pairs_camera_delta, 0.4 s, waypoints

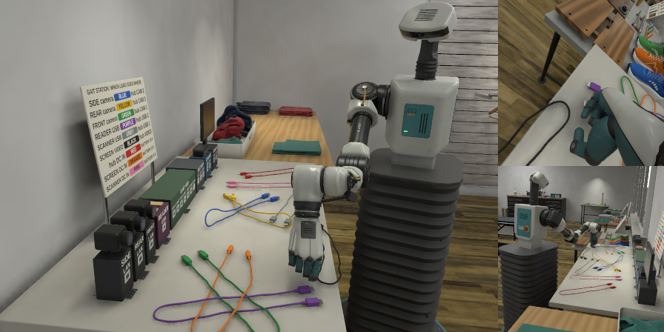R 146 255 932, 0 85 52, -8 52 -85, 9, tips 18 30 106, 18 64 108, 6 44 74, -10 40 65, -22 39 59. Base. Camera 1325, 2 -96 -28

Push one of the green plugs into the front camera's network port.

position x=+1 y=-36 z=-11 rotation rx=+0.1 ry=+0.0 rz=+0.0 grip=-1 thumb thumb_x=+0 thumb_y=-1 thumb_z=+0 index index_x=+0 index_y=+0 index_z=+0 middle middle_x=+0 middle_y=+0 middle_z=+0 ring ring_x=+0 ring_y=+0 ring_z=+0 little little_x=+0 little_y=+0 little_z=+1
